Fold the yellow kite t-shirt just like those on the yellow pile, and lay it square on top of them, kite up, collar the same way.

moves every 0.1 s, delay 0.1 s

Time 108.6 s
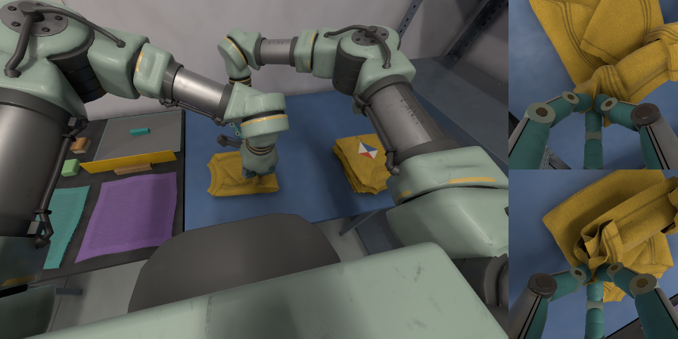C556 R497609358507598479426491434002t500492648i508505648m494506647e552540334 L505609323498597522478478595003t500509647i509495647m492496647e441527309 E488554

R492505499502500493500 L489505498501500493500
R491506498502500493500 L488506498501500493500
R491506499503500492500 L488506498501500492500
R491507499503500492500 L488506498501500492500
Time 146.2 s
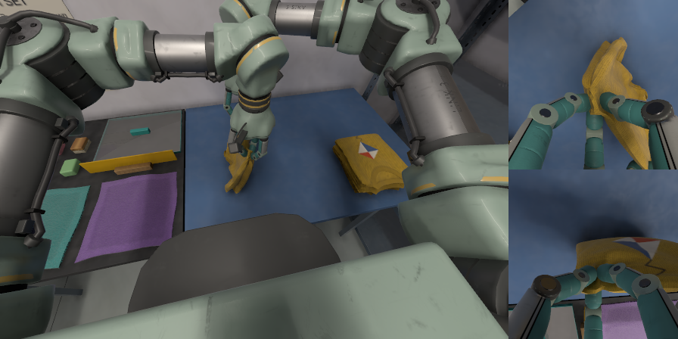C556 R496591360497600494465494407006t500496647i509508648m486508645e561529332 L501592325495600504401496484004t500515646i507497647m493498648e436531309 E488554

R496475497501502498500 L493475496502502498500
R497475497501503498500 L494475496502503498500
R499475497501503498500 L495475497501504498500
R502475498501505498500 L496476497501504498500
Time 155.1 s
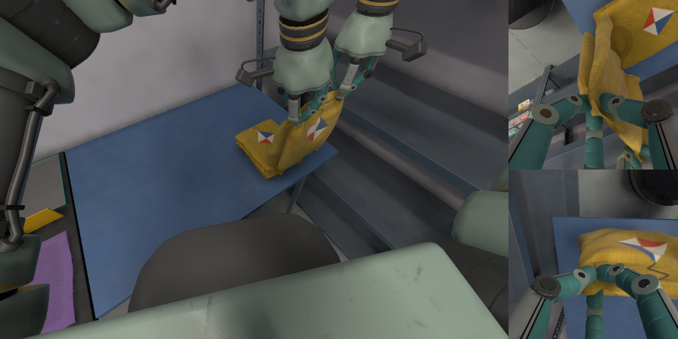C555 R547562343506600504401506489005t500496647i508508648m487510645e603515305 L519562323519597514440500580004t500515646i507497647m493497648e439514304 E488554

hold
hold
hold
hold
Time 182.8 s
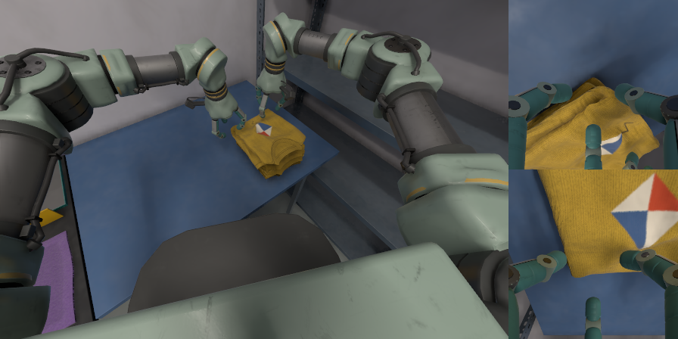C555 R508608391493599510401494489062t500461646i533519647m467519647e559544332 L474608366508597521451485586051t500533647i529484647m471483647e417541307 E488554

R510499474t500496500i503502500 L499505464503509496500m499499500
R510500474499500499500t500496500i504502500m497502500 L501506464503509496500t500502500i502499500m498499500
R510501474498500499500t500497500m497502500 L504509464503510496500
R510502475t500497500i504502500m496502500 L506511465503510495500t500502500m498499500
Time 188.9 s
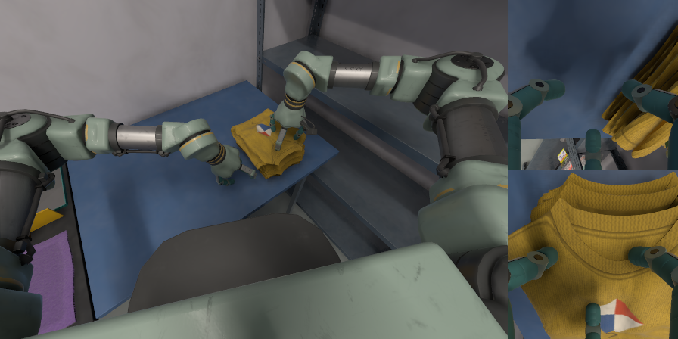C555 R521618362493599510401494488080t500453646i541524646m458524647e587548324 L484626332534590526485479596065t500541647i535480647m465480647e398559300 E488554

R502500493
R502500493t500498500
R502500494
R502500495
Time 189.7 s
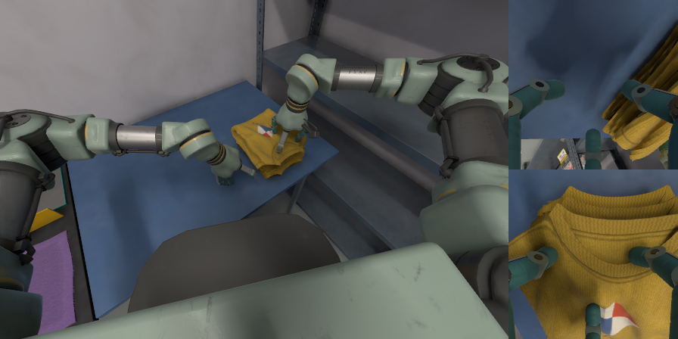C555 R523618360493599510401494488080t500452646i541524646m458524647e589548323 L484626332534590526485479596065t500541647i535480647m465480647e398559300 E488554

R500499498
Rt500498501
hold
hold
hold
Ri502501501
hold
Rt500499500
Ri501500500
hold
hold
Rt500498500
Rt500498499
hold
Ri501500499
Rt500499500
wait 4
Rt500500501i501500501
hold
hold
R499498499 L500499500
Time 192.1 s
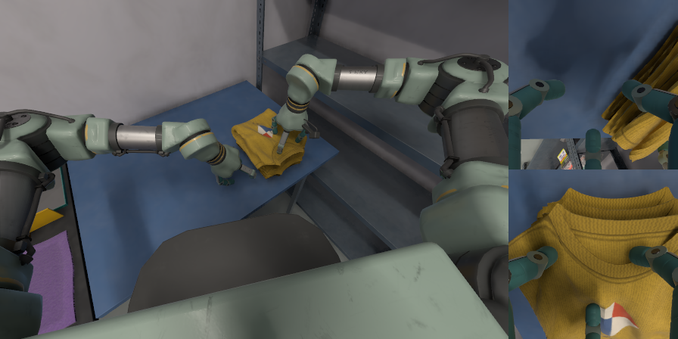C555 R523618359492599510401494488081t500452647i542524647m458524647e589548323 L484626332534590526485479596065t500541647i535480647m465480647e398559300 E488554

R499496499 L500499502
R499493499 L500499503
R500490499 L500498504
R500488499 L500498504
R500487499i499500500 L500498505
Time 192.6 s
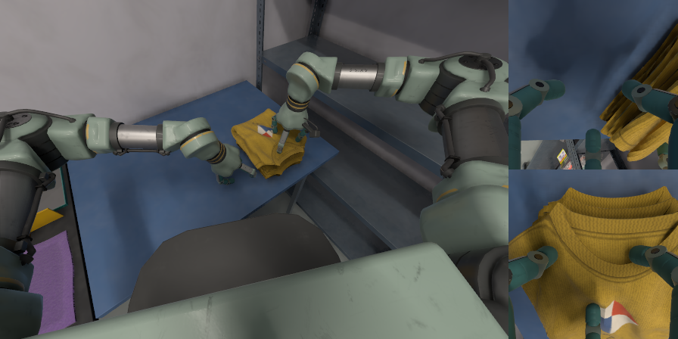C555 R523617359492599509401494488081t500452647i542524647m458524647e589547323 L485627332534590526485479596065t500541647i535480647m465480647e398559300 E488554

R499487499 L501498505
R499488499 L501498505
R499489499 L502498505
R500491498 L502498505
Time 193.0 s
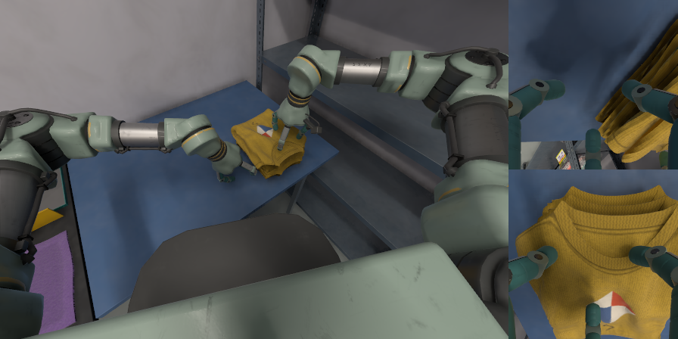C555 R523613359492599510401493488081t500451647i542524647m458524647e590545323 L485626334534590525485479596065t500541647i535480647m465480647e399559300 E488554

R500494498 L503498505
L503498505
L504497505
L505497504
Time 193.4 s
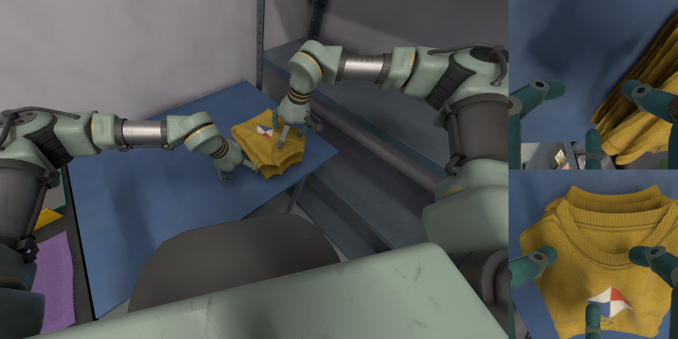C555 R523611359492599510401493488081t500451647i542524647m458524647e590544322 L486626337534590525485479596065t500541647i535480647m465480647e400559301 E488554

L505496504
L505496503
L505495503
L505495502
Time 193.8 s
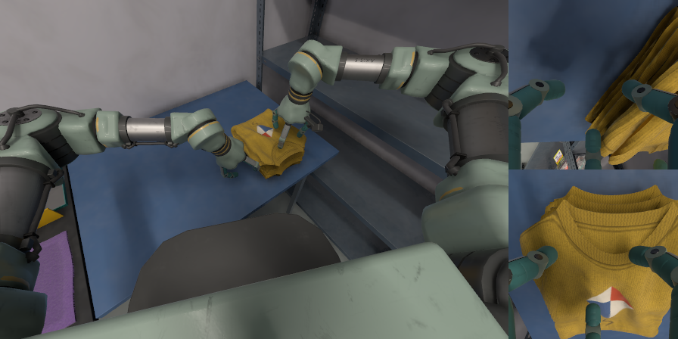C555 R523611359492599510401493488081t500451647i542524647m458524647e590544322 L488625338534590526485479596065t500541647i535480647m465480647e402558302 E488554

L504494502
L504494502
L503494502
L503494502
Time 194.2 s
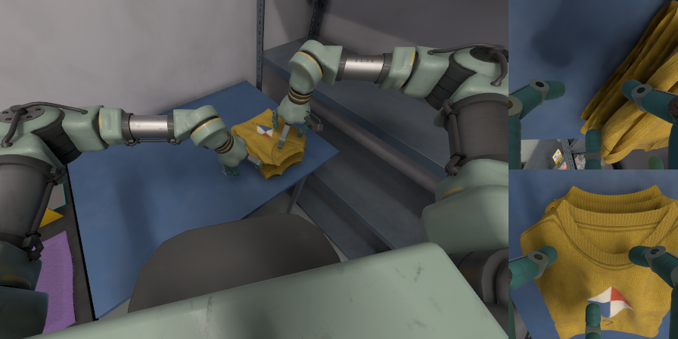C555 R523611359492599510401493488081t500451647i542524647m458524647e590544322 L489624339534590525485479596065t500541647i535480647m465480647e403558303 E488554

L502494501
L502494501
L502495500
L502495500
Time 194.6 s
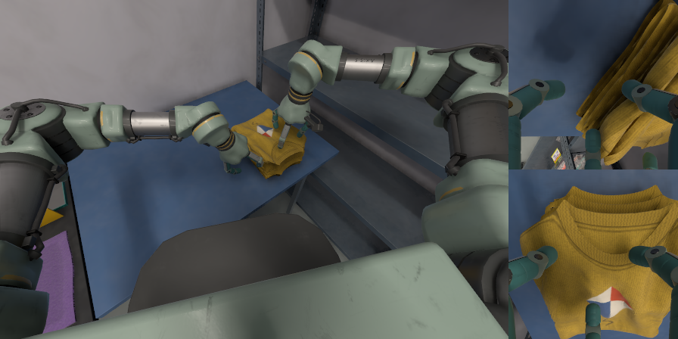C555 R523611359492599510401493488081t500451647i542524647m458524647e590544322 L490623340534590526485479596065t500541647i535480647m465479647e404557303 E488554

hold
hold
hold
hold
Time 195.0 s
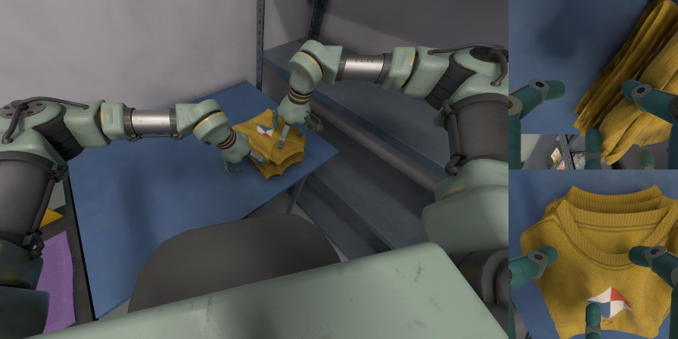C555 R523611359492599510401493488081t500451647i542524647m458524647e590544322 L491622341534590526485479596065t500541647i535480647m465479647e405556303 E488554

hold
L498498498
L496496497
L494495495
L493494494
L492494493
L491493493
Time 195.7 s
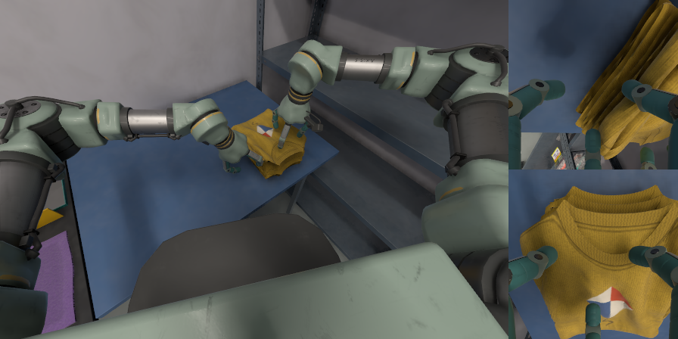C555 R523611359492599510401493488081t500451647i542524647m458524647e590544322 L489621340534590526485479596065t500541647i535480647m465479647e403556303 E488554

L490493492
L489494492
L489495491499500501500
L489495491
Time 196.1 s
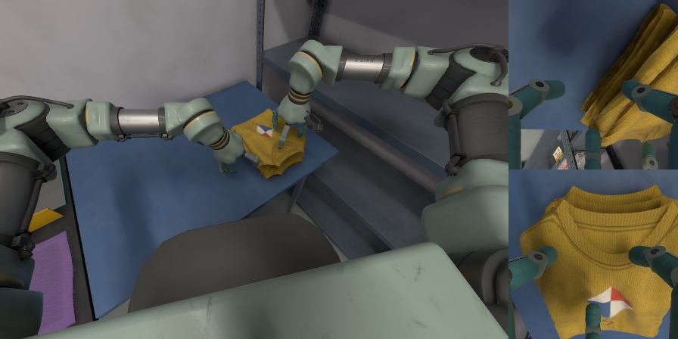C555 R523611359492599510401493488081t500451647i542524647m458524647e590544322 L487619338534590526485478596065t500541647i535480647m465479647e400554301 E488554

L489496491
L489496491
L490497491
L490497492
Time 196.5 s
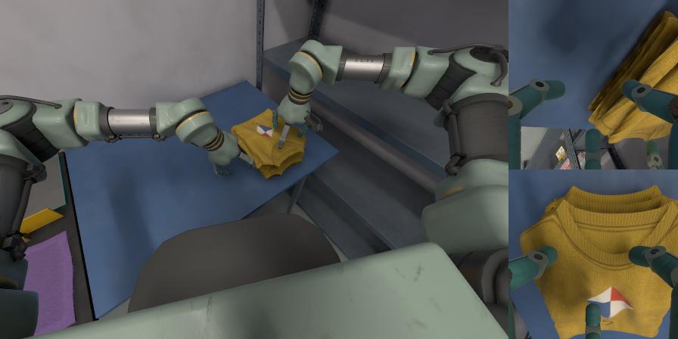C555 R523611359492599510401493488081t500451647i542524647m458524647e590544322 L483618335533591525485479597065t500541647i535480647m465479647e397553300 E488554

L492497493
L493497494
hold
hold
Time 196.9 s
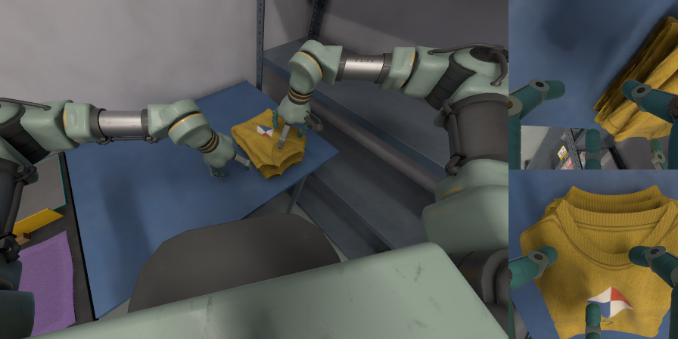C555 R523611359492599510401493488081t500451647i542524647m458524647e590544322 L481617333533591525485479597065t500541647i535480647m465479647e394553298 E488554

hold
hold
R500498500 L500499500501501499500t500501500i501499500m499500500
R500497501500499499500 L502499502501501498500t500502500i503498500m497499500
R500497503500497498500 L503499503502500498500
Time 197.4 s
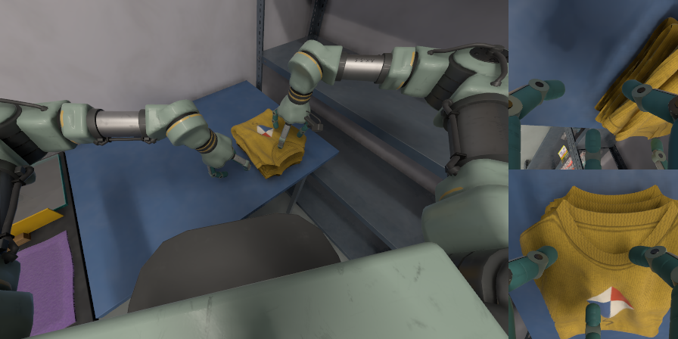C555 R523611359492599510401493488081t500451647i542524647m458524647e590544322 L480617333534591525485479597066t500541647i535480647m465479647e394553298 E488554

R501496503500496497500 L503498503502500497500t500503500i503498500m497498500
R501496504500496497500 L504498503502500497500
R502495505500495497500 L504499504502500497500t500503500i502499500m497498500
R502494506501495497500 L504499504503500497500m498499500
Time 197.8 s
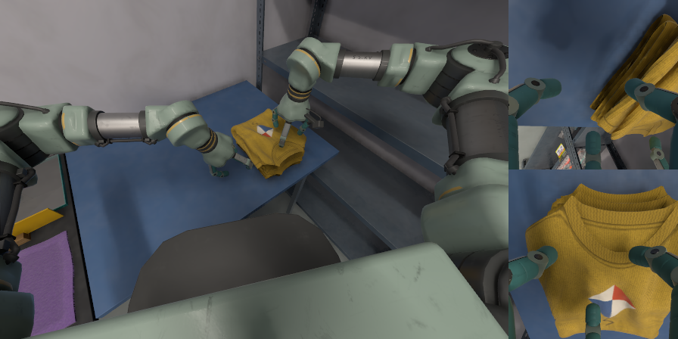C555 R523610361495599509401496484081t500451647i542524647m458524647e588543323 L481617334537589527485478596073t500544647i539478647m462478647e394554298 E488554

R503494507501494496500 L504499505503500497500t500503500i503498500m497499500
R503495507501494496500 L504499505503500497500m498499500
R503495507500493495500 L505499505502500497500i502499500e500505500
R503495507500493495500 L505500505502500496500e501506500
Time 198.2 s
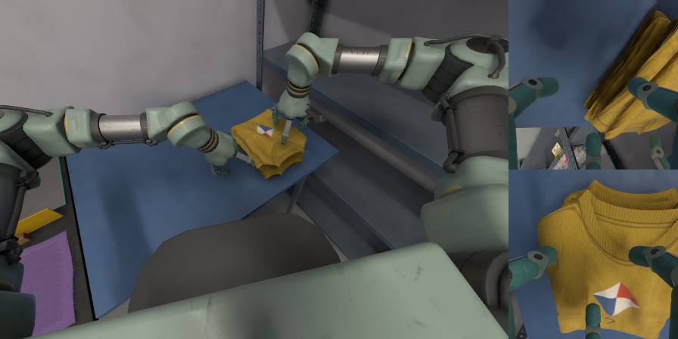C555 R524609363498600509403500478081t500451647i542524647m458524647e587541324 L483617336539587529484475596079t500547647i541476647m459476647e393556298 E488554

R503494508500493495500 L505500505503500496500e501505500
R504495508501492495500 L505501505e501508500
R504495509501492495500 L505502505503500497500e501508500
R504496509501492495500 L506502504502500497500
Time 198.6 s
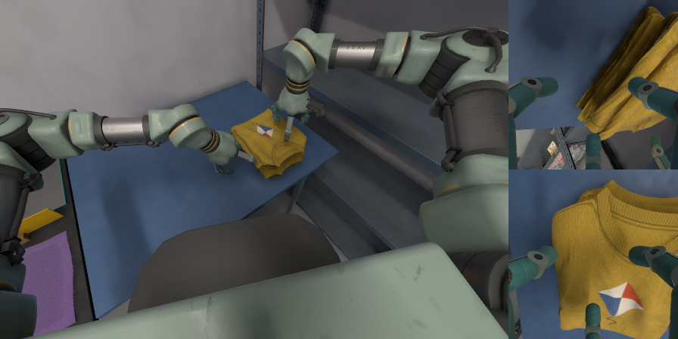C555 R526608366503600509405505470081t500451647i542524647m458524647e584539325 L485618339543585531483474595079t500548647i541476647m459476647e394558298 E488554

R505496508500492494500 L505503504502500497500
R505497508500492494500 L505504503502500497500
R505497508501492494500 L504505503502500497500
R506499508501492495500 L503507502
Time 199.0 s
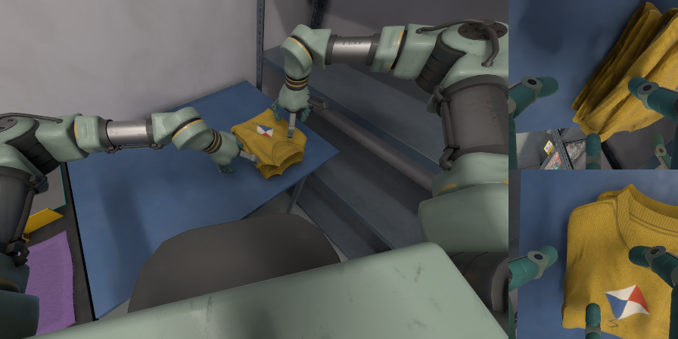C555 R528607369508599510409511461081t500451647i542524647m458524647e582537325 L487619340545583533482472594079t500548647i541476647m459476647e394560298 E488554

R506499507501492495500 L502508501
R506500507500493495500 L502508500
R506500507500493495500 L502507500
R506500506500493495500 L502505501
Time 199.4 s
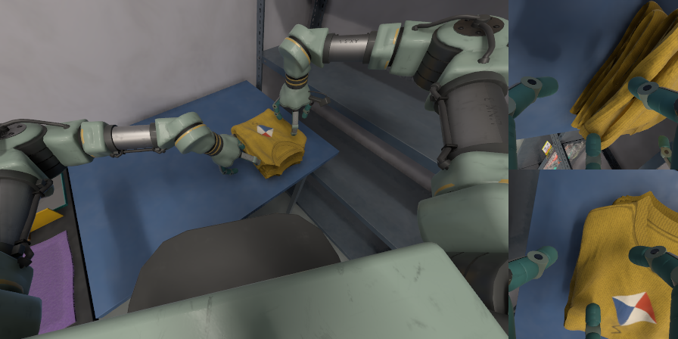C555 R530607372512599511412516454081t500451647i542524647m458524647e580536326 L488621341547582534482472594079t500548647i541476647m459476647e395563297 E488554

R506500506501493496500 L503503501
R505501505501494496500 L504501502
R505501504501495496500 L505499503
R504500504500495497500 L506498503
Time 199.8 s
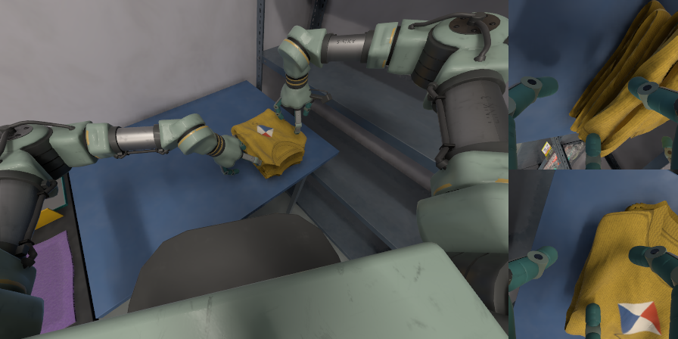C555 R532608374516598513418521447081t500451647i542524647m458524647e578535326 L489623342547582534482472594079t500548647i541476647m459476647e396564298 E488554

R504500504500495497500 L506497503
R503500503500496497500 L505497503
R503500502 L504497502
L503497501m499500500
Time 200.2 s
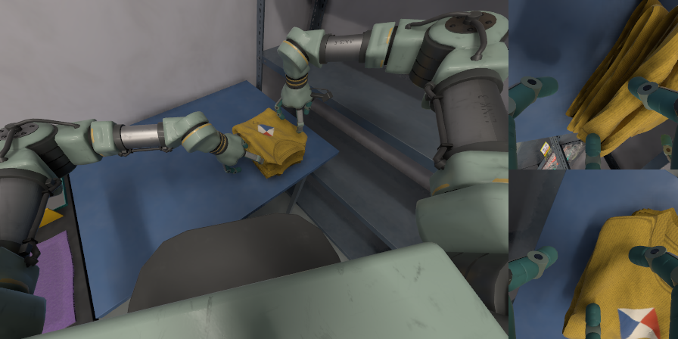C555 R533608376519597514421523443081t500451647i542524647m458524647e577535327 L490623343547582534482472594079t500548647i541476647m459476647e397564299 E488554

L502498500
R500498499500499500500
hold
hold
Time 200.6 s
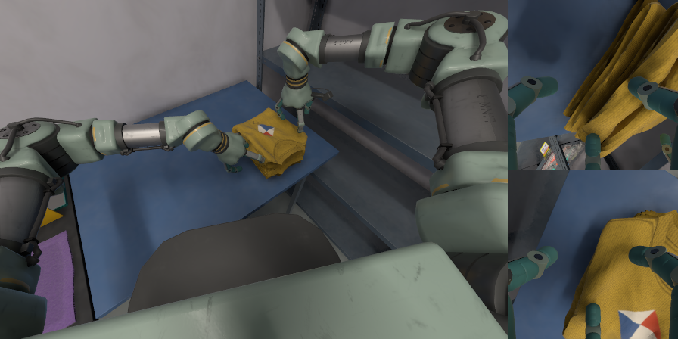C555 R534609376519597514422524443081t500451647i542524647m458524647e577535327 L491622344547582534482472594079t500548647i541476647m459476647e398564299 E488554

hold
R500500499501500500500
R501502499
R502504500502500501500
R502505500 Lm499501500
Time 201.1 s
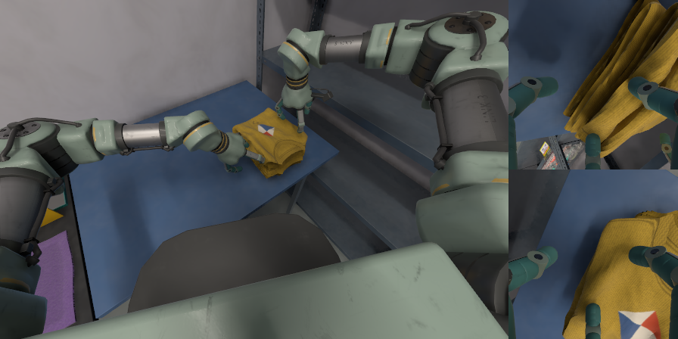C555 R534609377519597515422524442081t500451647i542524647m458524647e577535327 L491622344547582534482472594080t500548647i541476647m459476647e398564299 E488554

R503506500502500501500
R503506500502500501500
R503506500 Lm499500500
R502505500
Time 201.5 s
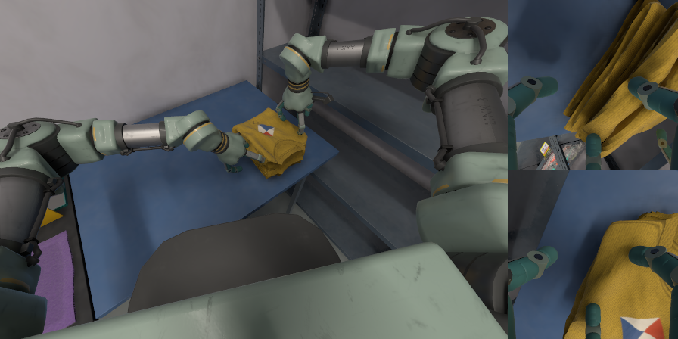C555 R535611377518597516422524443081t500451647i542524647m458524647e579536326 L491622343547582534482472594079t500548647i541476647m458476647e398564299 E488554

R501504500
R500504499
R500503499 Lm499500500
R500503499
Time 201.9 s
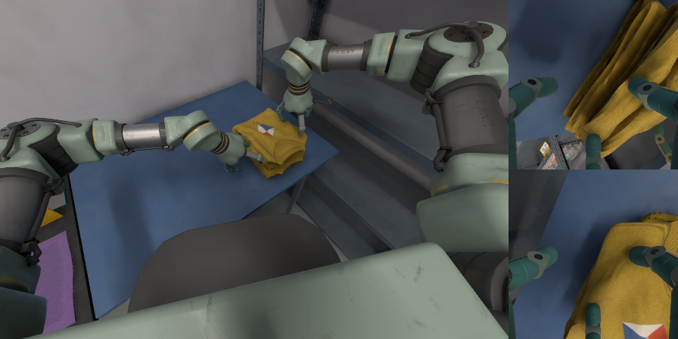C555 R535613377518597517422524443081t500451647i542524647m458524647e579538326 L491622344547582534482472594080t500548647i541476647m458476647e398564299 E488554

R500502499
R500502499
R499502498
R499502498
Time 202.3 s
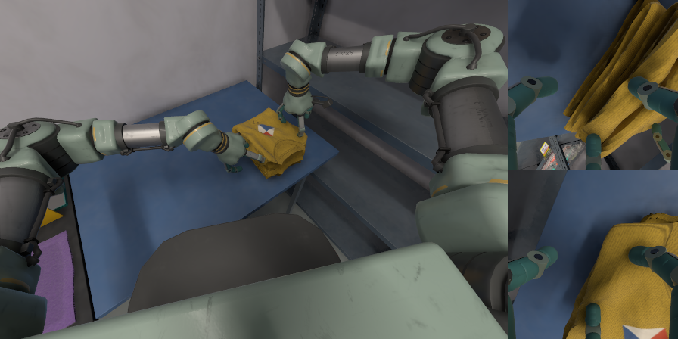C555 R535614377518597517422524443081t500451647i542524647m458524647e579539326 L491622344547582534482472594080t500548647i541476647m458476647e398564299 E488554

R499502498
R500502499
R500502499
hold
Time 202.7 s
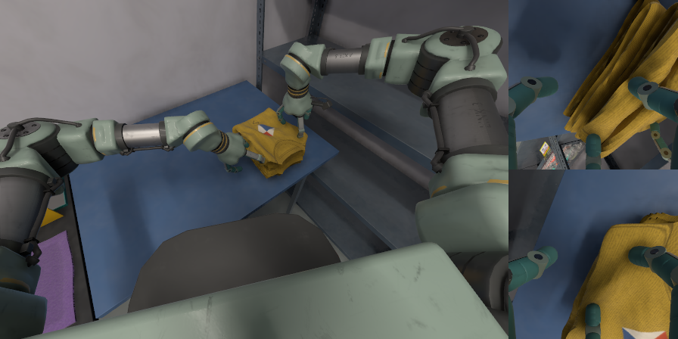C555 R535615377518597517422524443081t500451647i541524647m458524647e579539327 L491622344547582534482472594080t500548647i541476647m458476647e398564299 E488554

R500502499
R500502499
R500503499
R500498499i501500500m501501500
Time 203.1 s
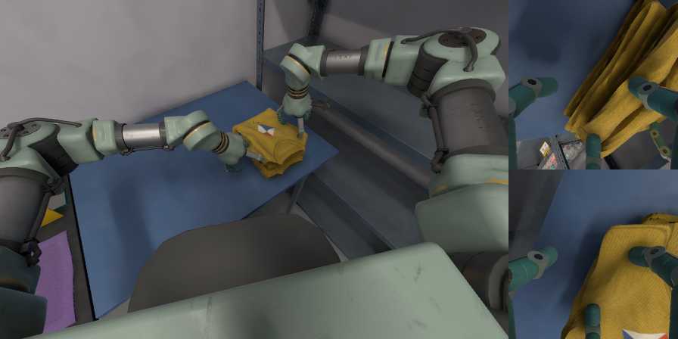C555 R535616377518597517422524443080t500451647i541524647m458524647e579540327 L491622344547582534482472594080t500548647i541476647m458476647e398564299 E488554

hold
hold
Ri501501500
hold
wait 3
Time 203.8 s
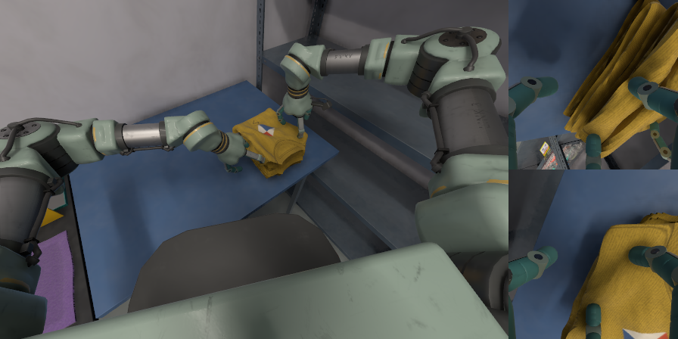C555 R535616377518597517422524443081t500451647i542524647m459524647e579540327 L491622344547582534482472594080t500548647i541476647m458476647e398564299 E488554

L500498499501500501500
L501497500502499501500
L502496501
L503497501m500499500
L504497502
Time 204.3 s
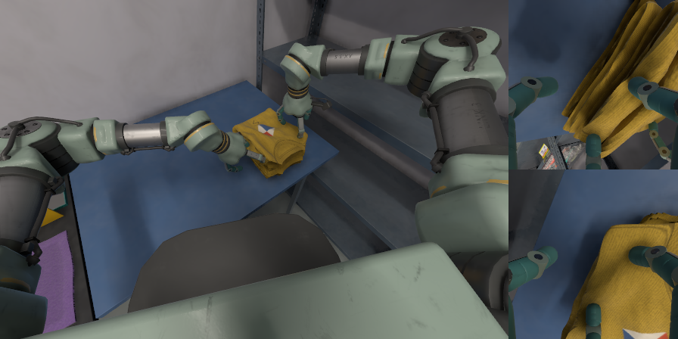C555 R535616377518597517422524443081t500451647i542524647m459524647e579540327 L491622344546582535482470594080t500548647i541476647m458476647e399564300 E488554

L504498502
Lm500501500
Lm500501500
Rm500500501
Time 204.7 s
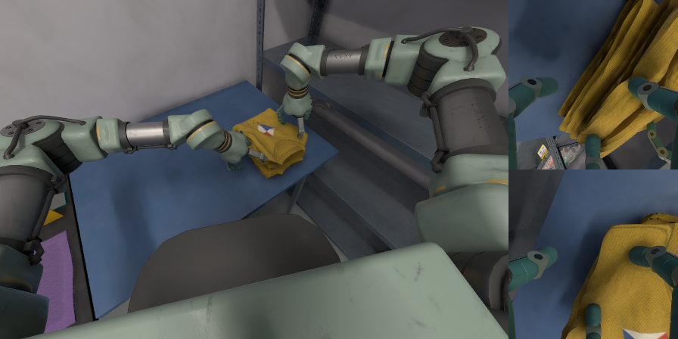C555 R535616377518597517422524443081t500451647i542524647m459524647e579540327 L493621345546582535481470594080t500548647i541476647m458476647e400564300 E488554

hold
Rm500499500
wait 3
L500499499
R499499498m500501500 L501500500
R498500497501501500500 L502500500500499501500
L503500501
R497500497500502500500i500501500 L504500501500498500500
R497500497500502500500i500501500 L504500502500498500500
